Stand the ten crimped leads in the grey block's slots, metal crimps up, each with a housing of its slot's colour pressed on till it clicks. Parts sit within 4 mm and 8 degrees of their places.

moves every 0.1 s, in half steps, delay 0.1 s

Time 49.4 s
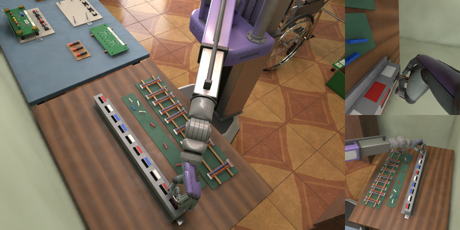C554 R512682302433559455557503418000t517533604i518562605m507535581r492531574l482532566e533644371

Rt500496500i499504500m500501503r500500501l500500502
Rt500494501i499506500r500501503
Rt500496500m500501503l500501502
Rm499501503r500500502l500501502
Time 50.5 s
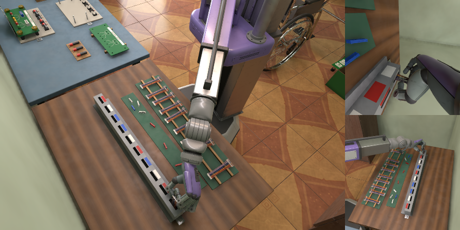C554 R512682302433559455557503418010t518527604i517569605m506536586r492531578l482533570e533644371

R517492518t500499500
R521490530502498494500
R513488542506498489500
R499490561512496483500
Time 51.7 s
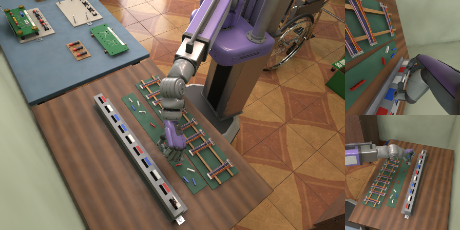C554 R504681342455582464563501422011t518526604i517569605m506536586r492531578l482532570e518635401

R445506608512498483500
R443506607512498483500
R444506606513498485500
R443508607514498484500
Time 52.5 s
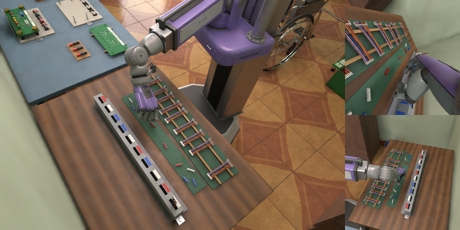C554 R484685382475594476566498425011t518526604i517569605m506536586r492531578l482532570e494634430

R442514597516498482500
R447516588516498482500
R453516577516498482500
R461516565515496482500
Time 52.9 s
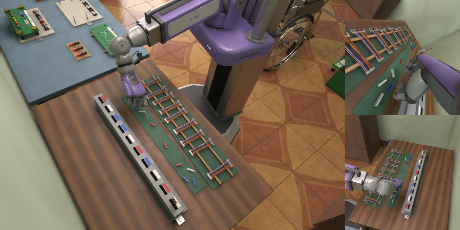C554 R475688398485597483567497425011t518526604i517569605m506536586r492531578l482532570e481635440

R465516554515496482500
R474518540516498482500
R480516527516498482500
R489510513
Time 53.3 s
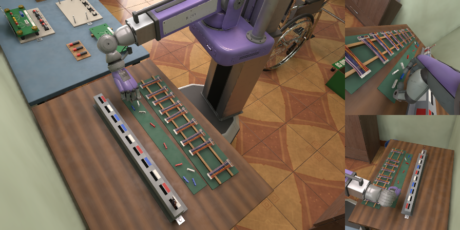C554 R469691410499600493568496427011t518526604i517569605m506536586r492531578l482532570e470638445

R494504506
R499500504503500499500
hold
hold
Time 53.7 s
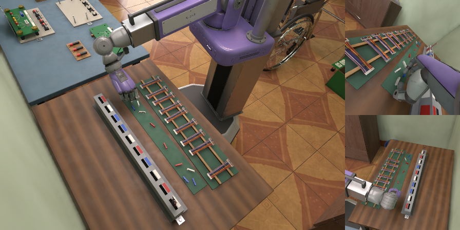C554 R468693411503600497568496427011t518526604i517569605m506536586r492531578l482532570e466640444

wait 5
R502500501
hold
hold
R501498503
hold
hold
hold
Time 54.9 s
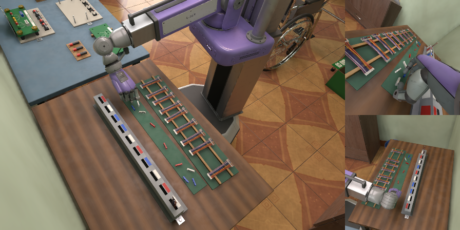C554 R468693411503600497568496427011t518526604i517569605m506536586r492531578l482532570e466640443

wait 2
R499510502
R497520501
R498524499
R500520500
R501514503
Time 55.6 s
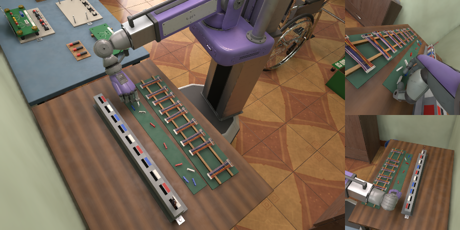C554 R468695411503600497568496427011t518526604i517569605m506536586r492531578l482532570e466643443

R501508503
hold
hold
Rt500503500i500497500
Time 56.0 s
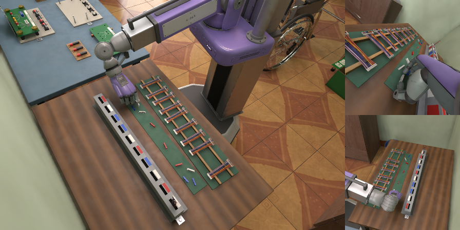C554 R468698411503600497568496427011t518526604i517569605m506536586r492531578l482532570e466644443

Rt500505500i501495500
hold
Rt500500499i500499500
Rt500502499i500498499m500499497r500499496l501499497
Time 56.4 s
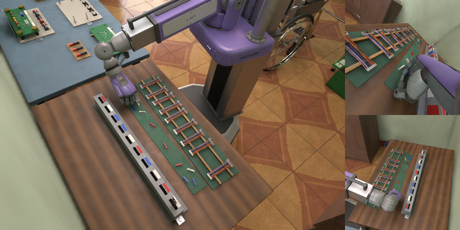C554 R468698411503600497568496427006t517529604i518565605m506536586r492531578l482532570e466644443

Rm501498496
Rt500503499i500497498m501498496r500499496l502499496
R499498502t500503499i500497499m500498496r500499496l502499496
R499496502m500498496r500499496
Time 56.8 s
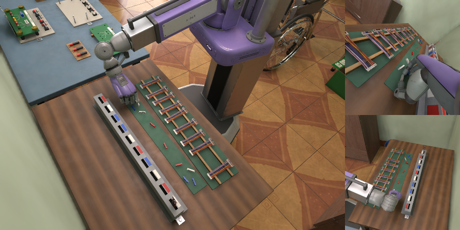C554 R468698411503600497568496427004t517530604i518565604m507534582r492530574l483531566e466644443

Rt500503499m500499496r500499496l501500497
Ri501496499m500499497r500499496
Rm500500497l500500498
hold
